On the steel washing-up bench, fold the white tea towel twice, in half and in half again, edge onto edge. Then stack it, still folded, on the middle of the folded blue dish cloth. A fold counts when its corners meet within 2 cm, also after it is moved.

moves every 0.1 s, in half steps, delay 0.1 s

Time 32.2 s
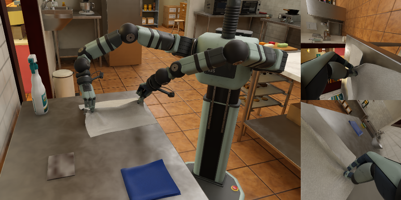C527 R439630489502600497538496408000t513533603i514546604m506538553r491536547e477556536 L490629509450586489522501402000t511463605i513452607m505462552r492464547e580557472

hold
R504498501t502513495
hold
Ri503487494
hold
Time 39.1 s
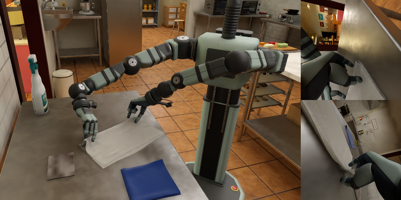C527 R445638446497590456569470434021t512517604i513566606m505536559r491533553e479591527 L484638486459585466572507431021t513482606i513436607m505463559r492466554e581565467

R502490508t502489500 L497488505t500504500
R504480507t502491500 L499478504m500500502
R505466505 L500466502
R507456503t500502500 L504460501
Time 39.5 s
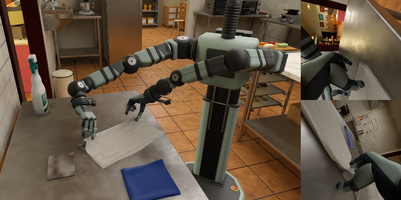C527 R444636447497590456569470434038t513503604i513571605m505536562r491534555e479590527 L483636487459585466572507431034t512493605i513428605m505464562r492466555e580564468

R507468503t500505500e495478503 L504472501
Re492478508 L504488501
Re493478512
Rt500501500e492480510 Lt500501500i500501501
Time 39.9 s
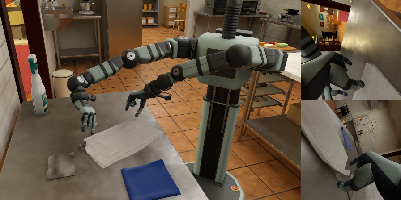C527 R444631447497590456568470434035t513506604i513571605m505536563r491534555e477584529 L483630487459585466572507431034t513493605i513428605m505463562r492466555e581560469

R511484502501510498500t499503500i500498500 L503486493508490500500t500498500i500502501
R517464504506526490500t499505500i500495500m500500499 L504468483520472499500t500495500i500507500
R523454511509540484500t500502500i500498500m500501500 L507458468529460500500t500499500i500502500
R529462518510546481500t500505500i500495500m500500499 L508462457533454501500t500497500i500502500e517508477
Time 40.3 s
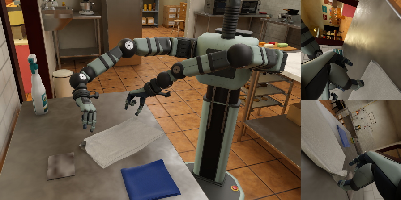C527 R445627448496591459557469424030t512509604i513569605m505536562r491534555e475572533 L483626484464588470580513442030t513490605i513433606m505463562r492466555e582559467

R532474521510548481500t500499500i500501500m500500501 L509472449534452498500t500500499i500498500
R529484518512548481500t500499500 L507484449536452498500
R524490517512546479500 L505492452534452498500t500501500
R526496516512546481500 L506498447534452498500
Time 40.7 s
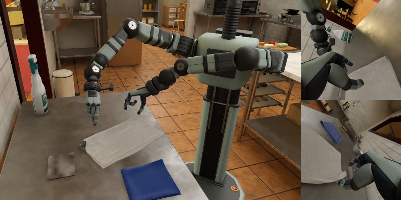C527 R451622452496595468522470407030t513510604i513569605m505537563r491534555e477551541 L484622474474595483595522479030t513490604i513431606m505463562r492466555e586561463

R529498518512548481500 L508500445534454498500
R531498518510548481500e509470514 L511500442534452498500
R531498518510546481500 L511502442534452498500
R526502516510546481500 L510504446533452499500
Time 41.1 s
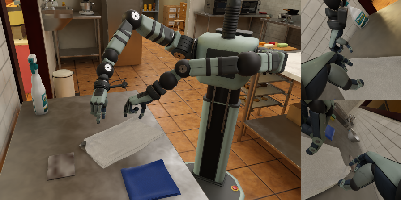C527 R456622456501597477483477404031t512509604i513569605m505537563r491534555e479542545 L485622462479598500596521520031t513491605i513431605m505463562r492466555e588564460

R524506517510546481500 L509508451533454499500e496526501
R526508516510546481500 L509512449533456499500e493528504
R529514518510542481500 L511518448529460500500e491528504
R529524518509538484500 L511524450523466501500
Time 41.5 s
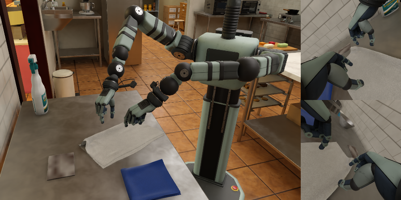C527 R461624459508598483449489415031t512509604i513569605m505537563r491534555e482537545 L487624450477596517583510555031t513491605i513431605m505463562r492466555e587569460

R527530518507530488500 L510530457520472499500
R520526514506522490500 L507526468516478498500
R512518507503514493500 L506520482510486500500
R507508504501508498500 L505508495
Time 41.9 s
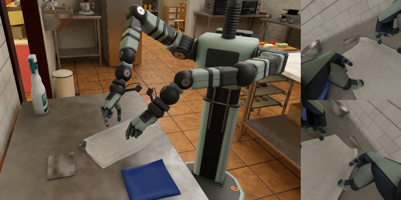C527 R466630463514598485432499427031t512509604i513569605m505537563r491534555e484537541 L488630442474593526571500571031t513491605i513431605m505463562r492466555e586574461

L504500499500498500500
R504498501
L505498503
hold
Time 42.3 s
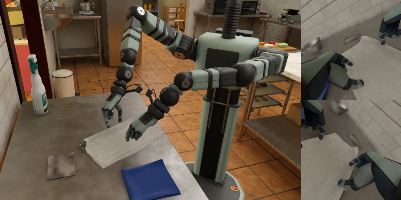C527 R466631463514598486430499428031t512509604i513569605m505537563r491534555e484537540 L488631442473593526569499572031t513491605i513431605m505463562r492466555e585575461

hold
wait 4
R502506500t500498500i500503500 L504506501t500502500i500497500
R499526494 L500524498
R497540488500500498500t500498500i500502500 L495540497
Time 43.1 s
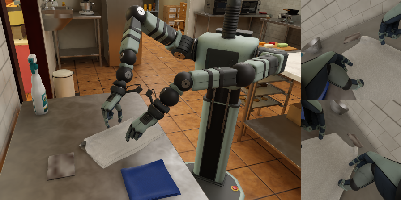C527 R466632463514598486430500428031t512509604i513570605m505537563r491534555e484537540 L488632442473593526569500572031t513491605i513431605m505463562r492466555e585575461

R495544487 L491542498
R498536490 L494536499499500502500
R503522495 L499522502
R506516501 L503516505
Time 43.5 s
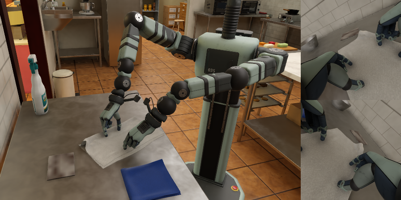C527 R465640460515598485430500428034t512507604i513571605m505537563r491534555e483543535 L485640441473593526570500572034t513493605i513429605m505463562r492466555e582580465

R504514501
Rt501500501
Lt497501500
hold
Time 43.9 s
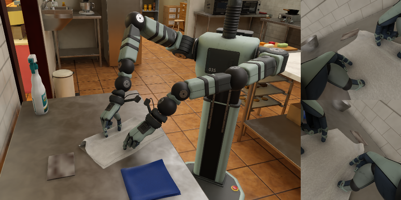C527 R466640460515598485430500428034t512507604i513572605m505537563r491534555e483544534 L486640441472592526569501572034t515492605i513428605m505463562r492466555e581581466

Lt496501500
hold
L501514504500500498500t495501500
R501512504502500500500
Rt501502500i500497500 L502514501501500498500t497498500i500502500
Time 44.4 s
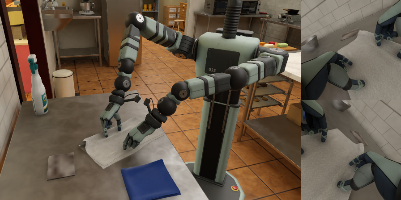C527 R465640460515598485430500428035t512507605i513571605m505537563r491534555e483544534 L485640441472592526569500572034t514493604i513428605m505463562r492466555e581581466

Rt500501500i500498500m500500499 Lt498497500
Rt500508500i500492500m500500498r500500499 Lt499490500i500509500m500500499r500500499
Rt501515499i501485499m500500497r500500497 Lt500483498i501515498m500500497r500500497
Rt501519498i501482498m500500497 L503514503498500500500t499481498i501518498
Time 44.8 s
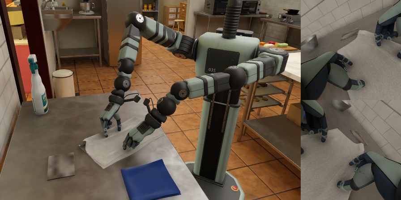C527 R465640460515598485431500428034t513507605i513570605m505537562r491534555e483544534 L485640441473592527569500572033t514492605i513429605m505463562r492466555e580581467

R503514503500500500500t501519497i502483497m500500497 Lt499482497i501517497m500500497
R503512503500500502500t500516497i501486497m500500497r500500498 Lt499486497i501512497m500500497r500500498
R501510504500500502500t500512497i501490497r500500498 Lt498489498i501510498r500500498
R501508504t499508498i500493498m500500497r500500498 L505510503498500500500m500500497r500500498
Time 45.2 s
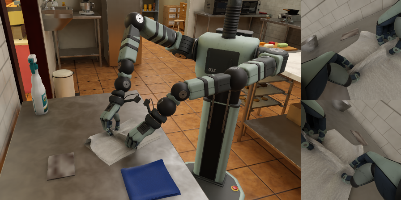C527 R466641460515598485431500428003t515527602i515549603m505537558r491534552e483544534 L485641441472592526569501572001t516471602i514450602m505463558r492466552e581581466

R503510503t499506499i501494499r500500498 L505510503t498495499i500505499r500500498
R503510503500500502500t499506499m500500498r500501498 Lt498494499i500506499m500500498r500500498
Rt499507498i501493498m500500498r500501498 L503512503i500507498m500500498r500499498
Rt499508498i500492497m500500498r500501498 L503514503t498493498i501508498r500499498
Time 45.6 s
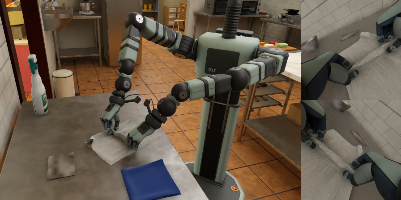C527 R465641460514598484431498428000t515532601i515546602m505537555r491534550e482544534 L485641441471593525569502572000t516466601i514453602m505463555r492466550e582581465

R503514503t499508498i501491497m500501498 Lt498492498i501509498m500499498
Rt499509498r500501499 Lr500499499
Rr500501499 Lt499491497i502509497r500499499
R501514504502500500500t500509497i502490496 Lt499490496i502510496
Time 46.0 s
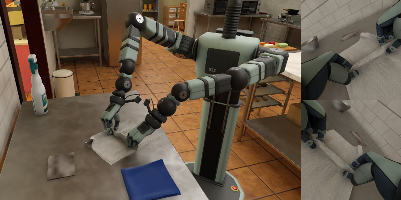C527 R466641460514598484431498428000t515532602i514546603m505537553r491535548e482544534 L485641441471592524569503572000t515466602i514453603m505463553r492465548e582581465

Rt499510497r500501499
hold
Rt499510497
Ri500489496
R500504502500500500500 L503504503500502500500
R500486502499500502500 L502486501498502500500
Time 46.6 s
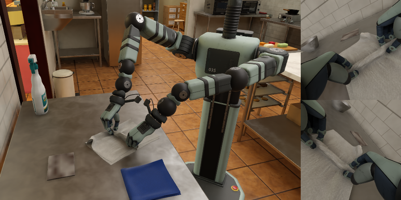C527 R466640460514598484431498428000t515533603i514546603m505538553r491536547e482544534 L485641441471592525569503572000t516466602i514453603m505462553r492464547e582581466

R500464502496500507500t500511496i502488496 L500464500495500503500
R502442501492500510500 L500442502492500508500
R504426501490500511500t500512496i502488495 L504426501488500511500i501511496
R501418496487500513500t500513495i502487494 L501418498487500513500
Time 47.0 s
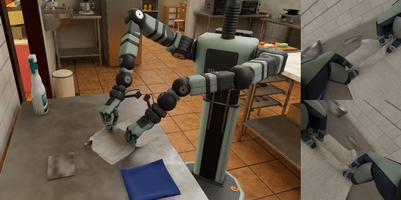C527 R465632459509597480431492428000t514532603i514545604m505538553r491536547e483540538 L484633441468592520570508571000t515466602i514453603m505462553r492464547e585577462

R493416489483500516500i502487495 L492416492485500516500
R486420483482500519500 L484420483482500519500t500489496
R480428478478500521500 L479428480478500521500
R480438476477500524500t501514495i503487494 L480438478475500524500e504496493
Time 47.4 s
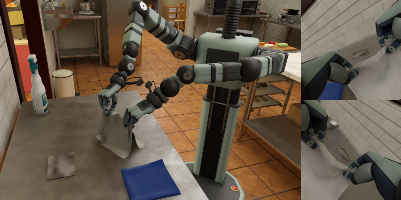C527 R463616457499595469433477430000t514532603i514545604m505538553r491536547e486532544 L482617438458590511568523570000t515467602i514454604m505462553r492464547e588569459

R478450474475500524500 L480450474475500524500i502512495e499508496
R475460473475500524500i502486494 L477460472477500524500
R476470477478500521500i498487494 L478470474478500521500
R481480482483500516500 L481480482483502516500
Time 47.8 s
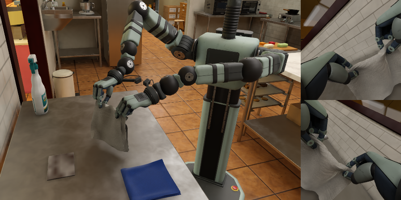C527 R456604449481585451440450437000t515532604i519544605m505538553r491536547e486532545 L475604431441581493561549562000t515466603i514454604m505462553r492464547e589569458

R491488488490500509500 L489488490490500511500
R499494496t502515494 L499492496
R504496501499500502500
hold
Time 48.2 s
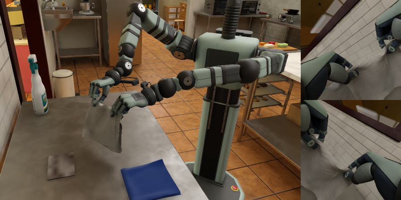C527 R453602447476581446443443441000t512532604i514545604m505538553r491536547e485534544 L472602429437576488557557559000t515466603i514454604m505462553r492464547e588570459

hold
hold
hold
hold
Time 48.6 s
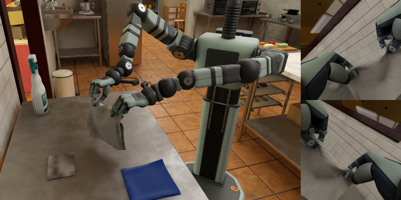C527 R453602447476580446443443441000t512532603i514545604m505538553r491536547e485534544 L472602429437576488557557559000t515466603i514454604m505462553r492464547e588570459

R502500501 L505500503
hold
L504500501
hold
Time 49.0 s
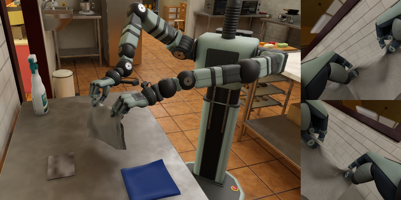C527 R453602447476580446443443441000t512532603i514545604m505538553r491536547e485534544 L472602429437576488557557559000t515466603i514454604m505462553r492464547e588570459

hold
hold
hold
hold
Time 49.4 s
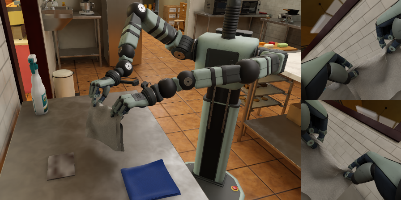C527 R453602447476580446443443441000t512532603i514545604m505538553r491536547e485534544 L472602429437576488557557559000t515466603i514454604m505462553r492464547e588570459

hold
hold
R512510507 L512510507
R520526516501500498500 L521526518
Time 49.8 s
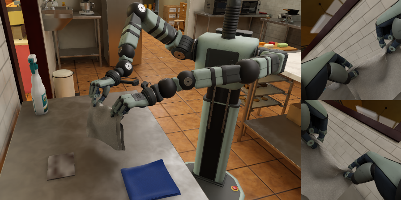C527 R453602447476580445443443441000t512532603i514545604m505538553r491536547e485534544 L472603429437576488557557559000t515466603i514454604m505462553r492464547e588570459

R531540528 L533542527501500498500
R542550538501500498500e486520503 L542552538503500497500
R548560546505502495500e484522504 L547560544505500495500
R549564550508500492500 L551564550507500494500
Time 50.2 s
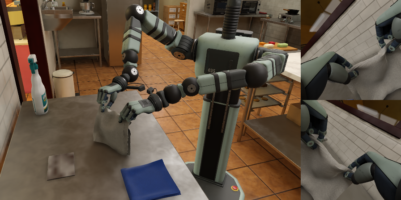C527 R460612454478582447442445440000t512532603i514545604m505538553r491536547e483536545 L479613435438578489558555560000t515466603i514454604m505462553r492464547e593572454

R551564552508500492500 L551564552509500494500e528528479
R553564551507500494500 L553566551508500492500
R553562551507500494500 L553560549506500492500
R551556550507500494500 L551556550506500492500
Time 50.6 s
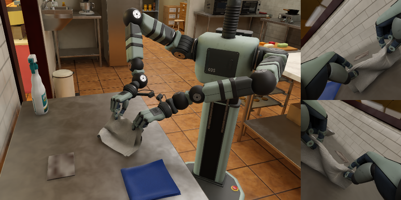C527 R470625463481585451439451438000t512532603i514545604m505538553r491536547e480540545 L489625445441581493561549563000t515466603i514454604m505462553r492464547e600577450

R546544547505500495500e488528494 L546546547505500495500
R541534542505500495500e489528498 L540536540503500497500
R532524534 L532522532503502497500
R522516524501500498500 L524514523503502497500
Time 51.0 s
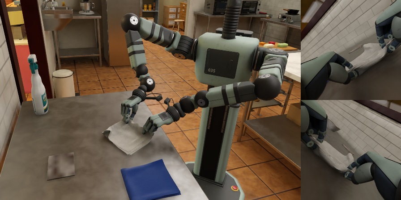C527 R480636474485588455437457436000t512532603i514545604m505538553r491536547e478546543 L499637456445583497563544565000t515466603i514454604m505462553r492464547e603581448

R513508513 L515508513
Lt500488496
hold
hold
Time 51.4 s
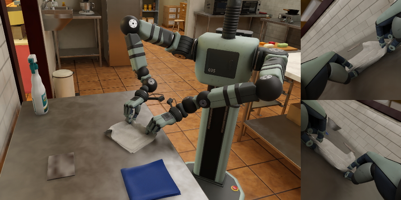C527 R482638476486589456436458435000t512532603i514545604m505538553r491536547e477548542 L502638458446584498563542565000t515466603i514453604m505462553r492464547e605581447

hold
hold
L500496500
Lt500488495
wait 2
R500490498 L500490498
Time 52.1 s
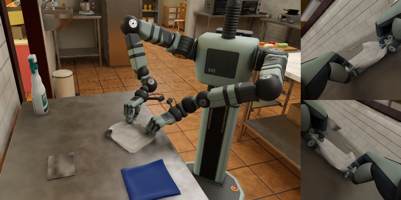C527 R482638476486589456436458435000t512532603i514545604m505538553r491536547e477548542 L501638458446584498564542565000t515466603i514453604m505462553r492464547e605581447

R494478493499498502500 L494478493499498502500
R489466488 L491466486497498503500
R486458483497500505500 L485456481497500503500
R484444475495500505500 L484444475497500503500e500482498
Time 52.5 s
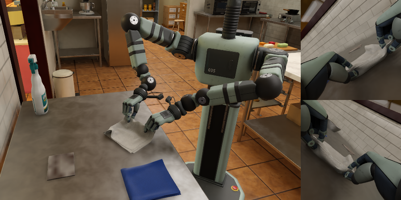C527 R481634475486588455437457435000t512532603i514545604m505538553r491536547e478544545 L500634456445583497563544565000t515466603i514453604m505462553r492464547e604579447

R482436467495500505500 L485436469495500505500e504482499
R483426455495500505500 L490426457493498506500
R490422441494496508500 L496422449494496508500
R500424430492486508500 L511424440492486508500
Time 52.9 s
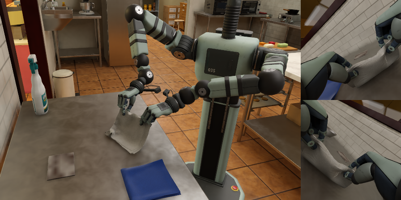C527 R477621467483586452439452437000t512532603i514545604m505538553r491536547e484535547 L496621449442582494561548563000t515466603i514453604m505462553r492464547e605574447

R511432424490476509500 L524430437490476509500
R522440417490472509500 L534440435489472507500
R529450411489474507500 L541450431489472507500
R533460404489474507500 L544462426489474507500e524494490
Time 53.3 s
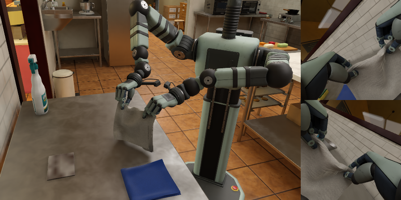C527 R478606450485581444452444432000t512532603i514545604m505538553r491536547e488531544 L499606435440577479548556568000t515466603i514453604m505462553r492464547e609567446

R530470399489474507500 L541468421489474507500e523502493
R525478396489476505500 L536478416489474507500e511498495
R519484395487476505500 L528484416487476505500e502494500
R512492394487476505500 L521490415487476505500
